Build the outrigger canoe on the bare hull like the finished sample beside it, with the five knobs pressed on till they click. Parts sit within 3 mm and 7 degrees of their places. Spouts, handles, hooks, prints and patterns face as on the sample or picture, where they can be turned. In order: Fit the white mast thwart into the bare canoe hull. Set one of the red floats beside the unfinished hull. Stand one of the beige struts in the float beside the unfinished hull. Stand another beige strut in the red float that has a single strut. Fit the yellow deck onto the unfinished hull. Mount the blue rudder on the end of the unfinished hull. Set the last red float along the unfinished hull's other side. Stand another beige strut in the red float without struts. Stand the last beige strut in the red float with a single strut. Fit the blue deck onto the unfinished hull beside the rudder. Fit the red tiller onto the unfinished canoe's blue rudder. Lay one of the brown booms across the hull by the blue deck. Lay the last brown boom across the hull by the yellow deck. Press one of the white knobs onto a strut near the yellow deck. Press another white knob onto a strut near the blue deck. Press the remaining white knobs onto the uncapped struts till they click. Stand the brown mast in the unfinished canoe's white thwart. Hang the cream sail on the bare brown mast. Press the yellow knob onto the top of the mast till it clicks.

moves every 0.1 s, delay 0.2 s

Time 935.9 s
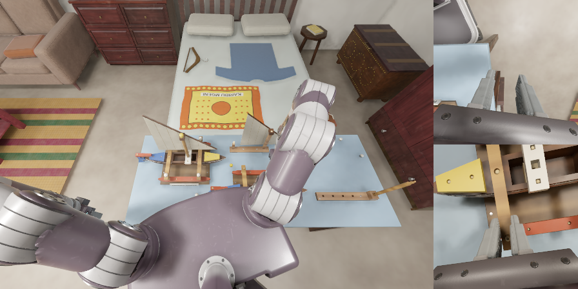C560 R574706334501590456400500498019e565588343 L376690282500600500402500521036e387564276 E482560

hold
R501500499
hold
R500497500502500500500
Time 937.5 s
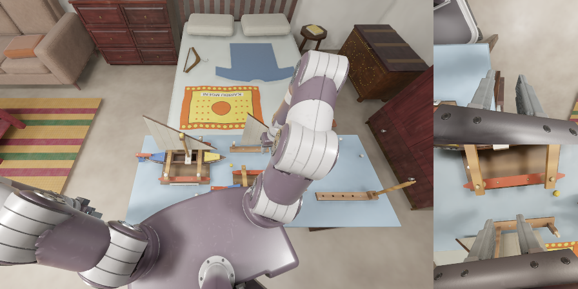C560 R559684352500600498400500490036e552561331 L376690282500600500402500521036e387564277 E482560

hold
hold
B500498499
B499493497
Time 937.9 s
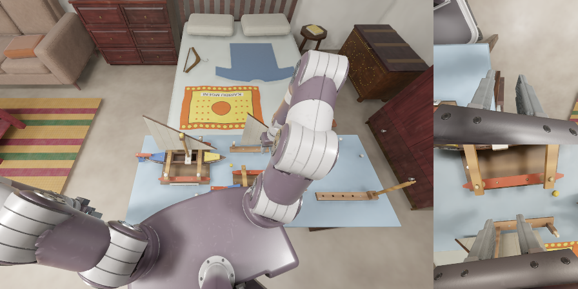C560 R559684352500600498400500490036e552561331 L376690282500600500402500521036e387564277 E482560

B499485495
R503500500 B498476492
B497468489
B496461487
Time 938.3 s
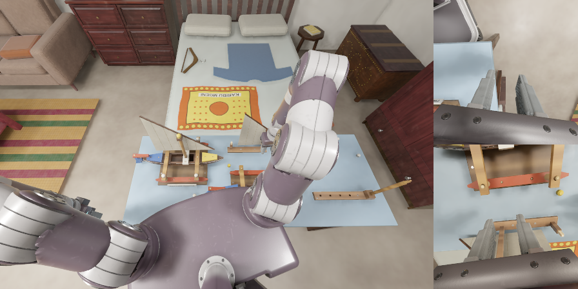C560 R560683353500600498400500490036e554561332 L377690282500600500402500521036e389564277 E482560

B496455485
B496450482
B495444480
B494439479
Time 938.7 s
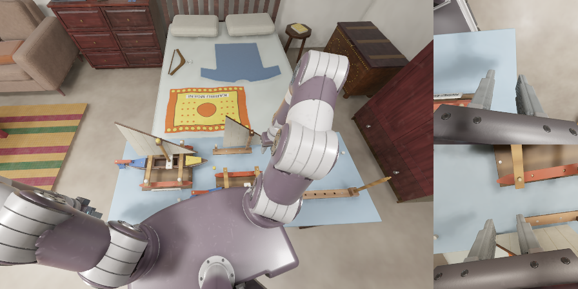C560 R559684352500600498400500490036e549561331 L376690282500600500402500521036e384564275 E482560

B493436478
B493434477
B493432476
B493431476
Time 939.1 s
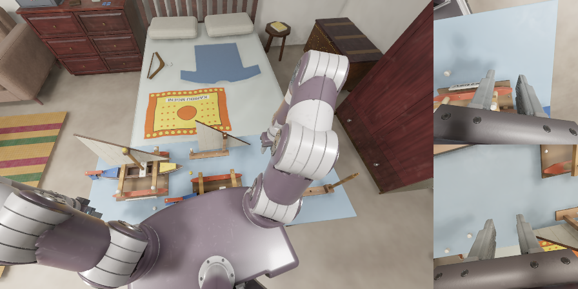C560 R559684352500600498400500490036e548561331 L376690282500600500402500521036e383564274 E482560

B493431476
B493432476
B494434477
B494437478
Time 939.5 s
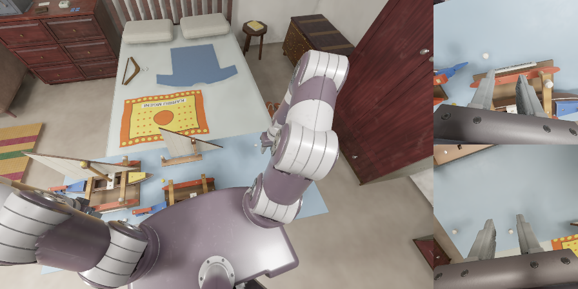C560 R559684352500600498400500490036e552561331 L376690282500600500402500521036e387564276 E482560

B494442480
B494447481
B495452483
B496458485
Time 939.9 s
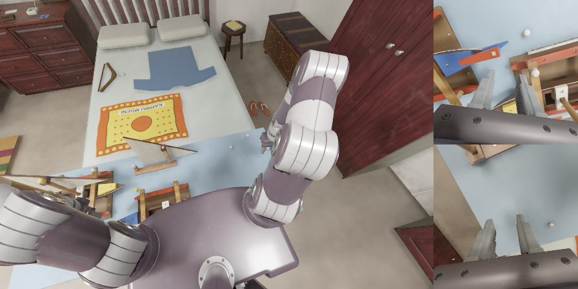C560 R558684352500600498400500490036e551561331 L376690282499600500402499521036e386564276 E482560

B497465488
B498472490
B499480493
B499488496
